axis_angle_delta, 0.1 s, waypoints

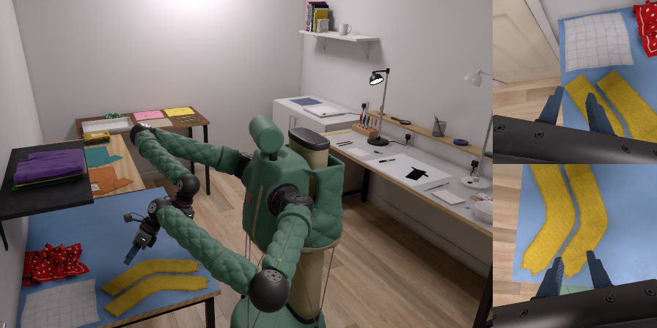R 555 111 200, 32 -6 -95, 33 -93 17, 37. L 749 218 201, 62 4 -78, -27 -93 -25, 37. Base. Camera 838 1439 1065, -38 -84 -40, -91 41 0

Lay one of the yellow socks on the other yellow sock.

right position: -2.0 5.9 -5.9; rotation: 0.30 0.55 -0.78 12.8; gripper: 4.0
left position: 0.7 1.2 -6.0; rotation: -0.58 0.43 0.69 11.5; gripper: 4.0
base: 0.0 0.1 0.0
